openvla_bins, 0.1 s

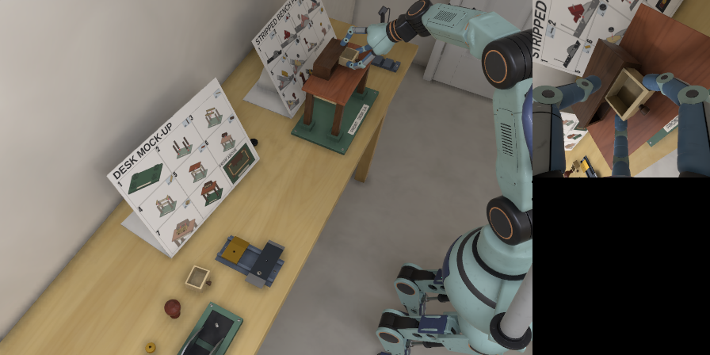R 259 -382 1436, -63 16 76, 62 69 37, 58, tips 0 -36 147, 33 18 147, -33 18 147. Base. Camera 1167, 1 -59 -80

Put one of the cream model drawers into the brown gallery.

126 127 128 128 128 128 77 128 128 128 128 128 128 128 128 128 128 128 128
